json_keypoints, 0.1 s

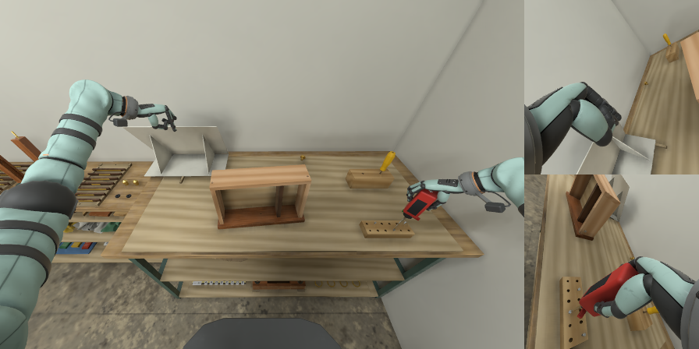R 449 -507 219, -1 5 -100, 71 71 2, 37, tips 13 14 104, 17 64 105, 3 63 106. L 644 300 376, 17 -30 -94, -67 66 -33, 0, tips 18 -37 68, 15 -40 105, 5 -37 63. Base. Head 0 42. Camera 86 -2 683, 73 0 -68, 0 -100 0
{"right": {"points": [450.5, -512.2, 339.2, 428.8, -526.7, 218.7, 468.8, -486.7, 220.0], "thumb": [13.0, 14.5, 104.5], "index": [17.2, 63.9, 105.4], "middle": [2.6, 63.4, 105.5]}, "left": {"points": [623.9, 336.1, 488.2, 637.6, 306.8, 372.2, 651.0, 293.6, 378.9], "thumb": [18.0, -37.3, 67.5], "index": [14.8, -40.2, 104.7], "middle": [4.9, -36.9, 62.6]}, "base": [0.0, 0.0, 0.000], "head": [-0.001, 0.732]}

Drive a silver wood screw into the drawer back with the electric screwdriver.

{"right": {"points": [450.7, -512.2, 338.1, 434.3, -521.4, 217.7, 463.6, -492.1, 218.7], "thumb": [13.8, 35.5, 99.5], "index": [17.4, 51.6, 103.0], "middle": [3.2, 54.2, 103.4]}, "left": {"points": [623.9, 336.3, 488.1, 637.6, 307.0, 372.2, 651.0, 293.7, 378.8], "thumb": [18.3, -37.3, 67.2], "index": [14.8, -40.0, 104.8], "middle": [4.7, -36.6, 62.8]}, "base": [-0.1, 0.1, 0.000]}
